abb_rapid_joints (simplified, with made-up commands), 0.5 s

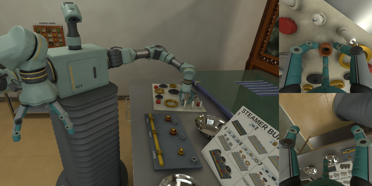R joints 107 56 -74 122 -120 141 107, 367 -263 317, 0 0 -100, 0 100 0, 142, tips 0 -82 147, 71 41 147, -71 41 147. L joints 103 92 -123 85 -113 84 -109, 315 646 32, 0 0 -100, 21 -98 0, 47, tips 0 32 146, 27 -16 146, -28 -16 146. Torso joints 350. Base. Camera 853 -349 641, -64 62 -45, 69 72 2
T_ROB_R: MoveAbsJ [106.9,55.6,-74.0,121.8,-119.6,141.0,107.3], v10, fine, tool0;
T_ROB_R: g_MoveTo 142.1;
T_ROB_R: Set_thumb [0.0,-81.8,146.7];
T_ROB_R: Set_index [70.7,40.8,146.7];
T_ROB_R: Set_middle [-70.7,40.8,146.7];
T_ROB_L: MoveAbsJ [103.5,92.1,-122.8,85.2,-113.1,83.6,-108.9], v10, fine, tool0;
T_ROB_L: g_MoveTo 47.3;
T_ROB_L: Set_thumb [0.0,31.6,146.3];
T_ROB_L: Set_index [27.4,-15.7,146.3];
T_ROB_L: Set_middle [-27.6,-15.6,146.5];
Set_torso [350.5];
Set_base [0.0,0.0,0.0];

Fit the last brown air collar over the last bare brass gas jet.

T_ROB_L: MoveAbsJ [103.2,92.1,-123.0,85.2,-112.7,82.8,-108.6], v10, fine, tool0;
T_ROB_L: g_MoveTo 38.8;
T_ROB_L: Set_thumb [0.0,28.1,146.3];
T_ROB_L: Set_index [23.9,-13.7,146.3];
T_ROB_L: Set_middle [-24.1,-13.6,146.4];
Set_base [0.1,-0.2,0.0];
